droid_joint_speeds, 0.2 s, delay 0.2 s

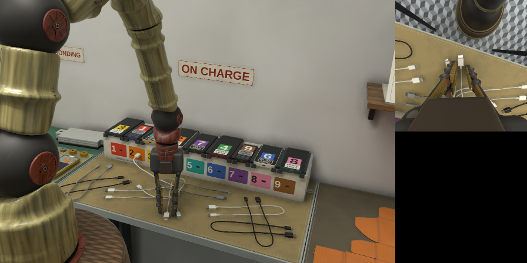R joints 15 17 42 100 -6 25 158, 458 -124 22, -9 -2 -100, -21 98 0, 24. Torso joints 268. Base. Camera -448 -409 682, 89 20 -40, 23 -97 3

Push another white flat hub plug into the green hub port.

[0.00, -0.01, 0.00, 0.00, -0.01, -0.01, 0.01, 1.00, 0.000, 0.000, 0.000, 0.00]
